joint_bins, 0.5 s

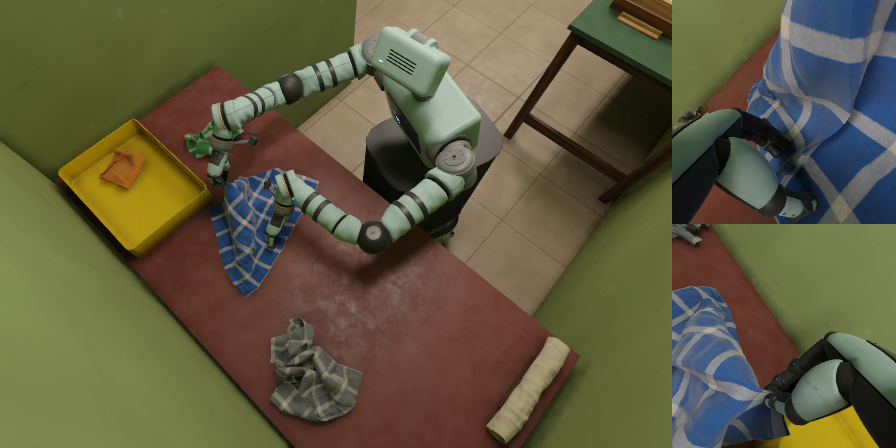R joints 93 28 -25 61 82 -94 28, 731 -55 163, 7 5 -100, 80 60 9, 0, tips 13 32 104, 18 39 104, 4 36 103. L joints 93 37 -69 85 88 -123 146, 647 103 13, 1 0 -100, -77 -64 0, 49, tips 13 -9 104, 18 -70 105, 3 -71 105. Torso joints 114. Base. Camera 697 606 1178, -19 -36 -91, -90 44 1

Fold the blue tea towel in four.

128 128 128 128 128 128 128 0 128 128 128 128 128 128 128 128 128 128 128 128 128 128 128 128 109 128 124 128 128 134 128 128 133 127 128 128 128 128
